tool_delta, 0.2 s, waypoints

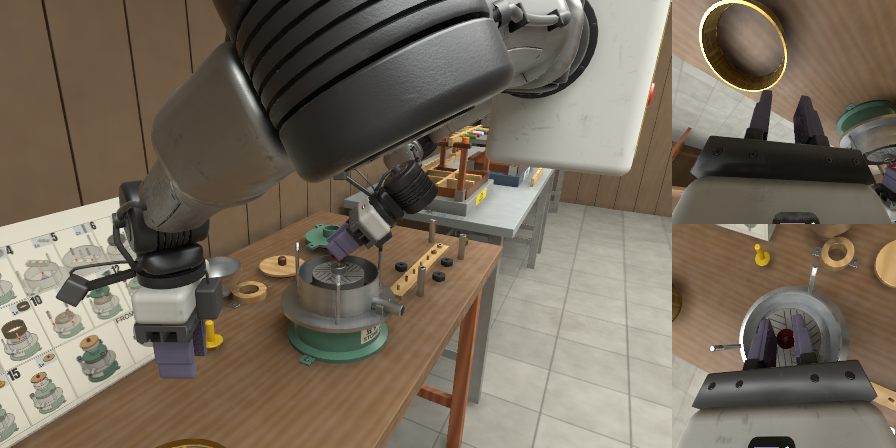R 5 318 766, -75 67 2, 2 0 100, 23. L -173 316 428, 0 100 0, 1 0 100, 30. Base. Camera 505, 0 34 94, 100 -1 0

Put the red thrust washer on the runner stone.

R495500505500500500477 L500500500500500500500 B500500500
